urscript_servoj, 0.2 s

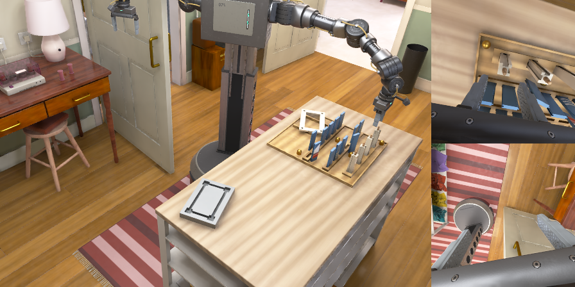R joints -1 127 3 122 -69 31 130, 344 -505 396, 0 0 -100, 0 -100 0, 110. L joints 98 70 -132 41 -68 28 -47, 379 786 156, 0 -1 -100, 92 -40 0, 50. Torso joints 859. Base. Camera 2039 474 1141, -76 -22 -61, -30 95 3
servoj([-0.0247, 2.2219, 0.0520, 2.1380, -1.1962, 0.5473, 2.2707]) # right
rq_move(0) # right
servoj([1.7111, 1.2136, -2.3074, 0.7234, -1.1849, 0.4817, -0.8243]) # left
rq_move(138) # left
set_torso([0.859])
set_base([0.000, 0.000, 0.0000])

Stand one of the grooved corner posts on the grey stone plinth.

servoj([-0.0215, 2.2212, 0.0497, 2.1386, -1.1976, 0.5472, 2.2691]) # right
servoj([1.6084, 1.1435, -2.2992, 0.5404, -1.1792, 0.5911, -0.9027]) # left
set_base([0.000, 0.000, 0.0002])
